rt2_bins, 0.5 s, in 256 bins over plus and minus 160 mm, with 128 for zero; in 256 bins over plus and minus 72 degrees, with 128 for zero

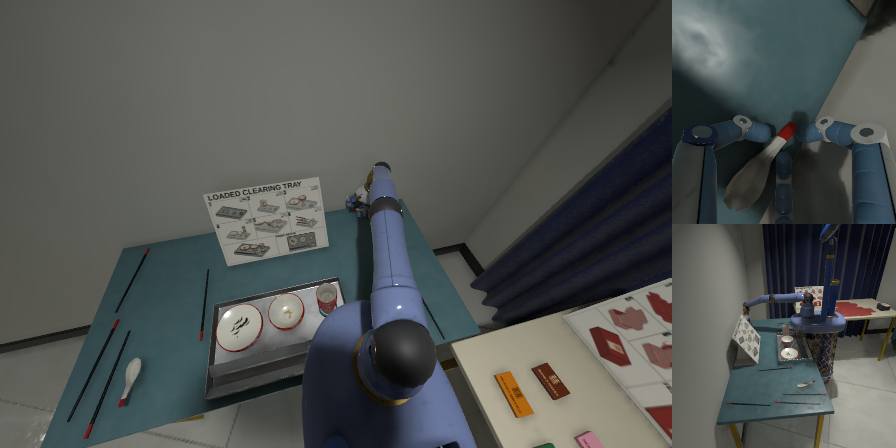R 704 -129 800, 11 31 -94, 99 -1 11, 32, tips 0 -24 132, 20 12 132, -21 12 133. Base. Camera 14 134 1602, 61 -14 -78, -23 -97 0

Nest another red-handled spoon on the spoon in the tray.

0 128 128 127 128 128 128 215 128 132 128 125 126 128 130 127 128 128 128 128
